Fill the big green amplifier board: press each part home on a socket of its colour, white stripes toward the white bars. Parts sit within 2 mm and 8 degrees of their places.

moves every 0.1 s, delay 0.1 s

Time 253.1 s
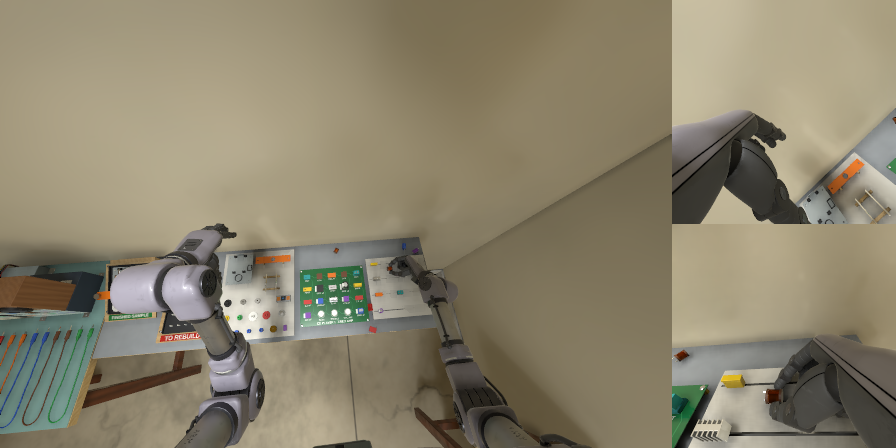C564 R554727308436577502517512598006t515532624i522561626m505544574r489540566l473538559e574653210 L423640293493600506495505400096t515512623i526395624m505394625r484394622l460398603e444653217 E494564

R500496500m500500497r500500497l500500497
R500489500i499490496m500500497r500500497
R501480500t503510497i499490497m500500497r500500497l500500498
R501473500m500500497r500500497l500500498
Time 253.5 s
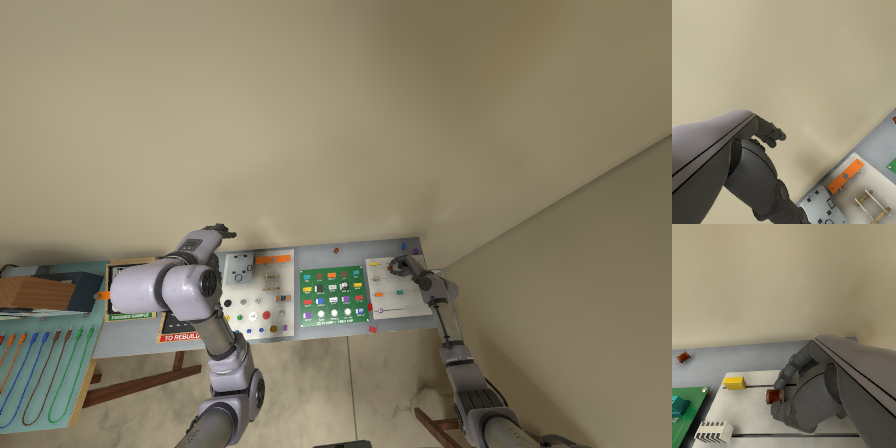C564 R554725308436577502517512598004t514533624i522560625m505544570r489540563l473538556e575652208 L423640293493600506495505400096t515512623i526395624m505394625r484394622l460398603e444653217 E494564

R502468499499500499500m500500497r500500497l500500498
R504465496498501497500
R509467492497501495500m500500497r500501497l500501498
R515474487495500493500
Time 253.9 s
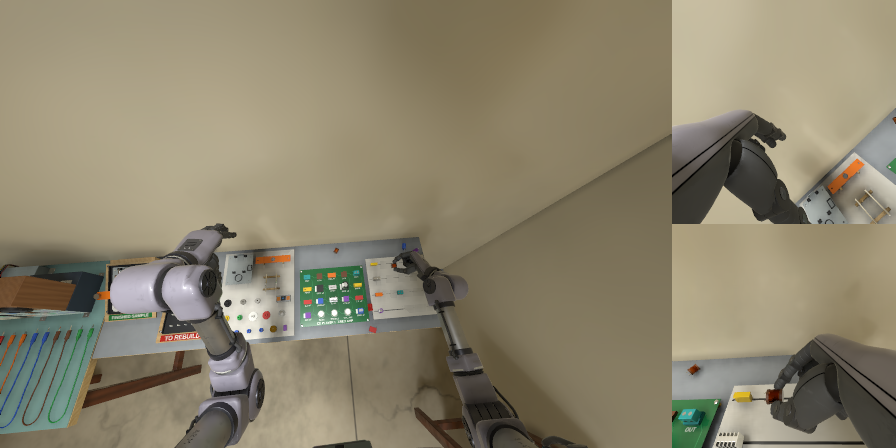C564 R555711307438578501518513598004t514533624i522560625m505544567r489540559l473538554e578651203 L423640293493600506495505400096t515512623i526395624m505394625r484394622l460398603e444653217 E494564

R521481483494501491500m500500497l500501498
R525488479493501490500m500501498r500501499
R526494477493501490500
R524499480494501491500r500501499l500501499
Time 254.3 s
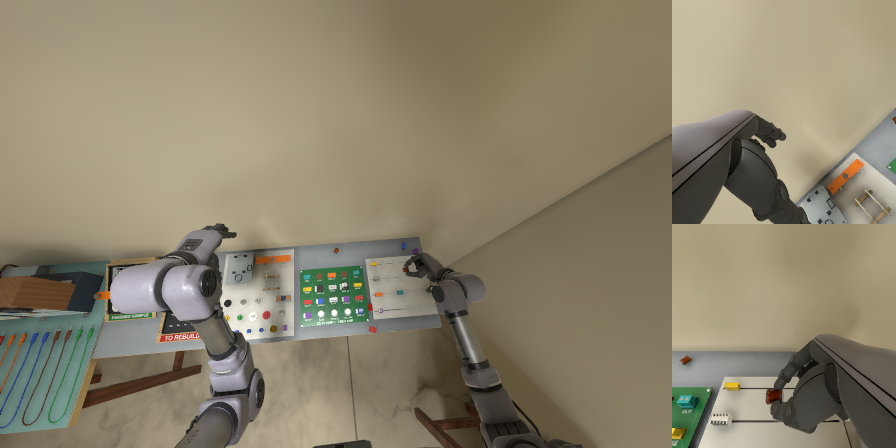C564 R565702298450587494522519596004t514533624i522560625m505545563r488542556l473539552e588647195 L423640293493600506495505400096t515512623i526395624m505394625r484394622l460398603e443653217 E494564

R517504486495501492500
R510508491495500494500
R504508496497500496500
R502505499
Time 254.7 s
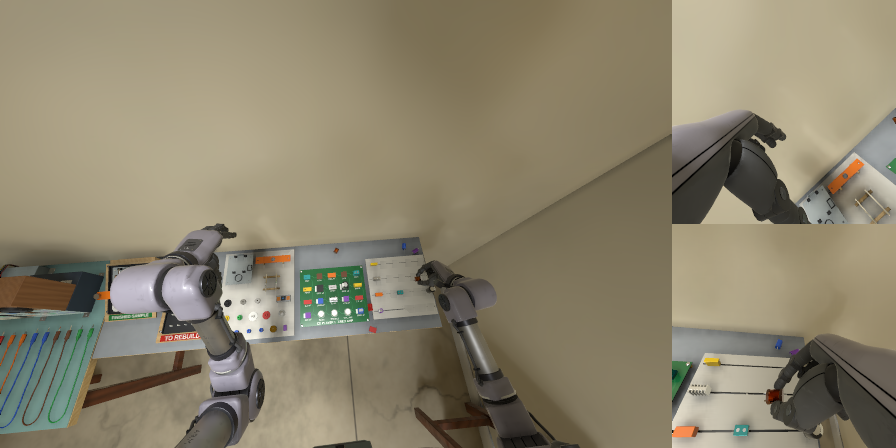C564 R572704292460591488525524594005t514533624i522560625m505545563r488543556l472540551e589646193 L423640293493600506495505400096t515512623i526395624m505394625r484394622l460398603e444653217 E494564

hold
R500500500
hold
B499500502
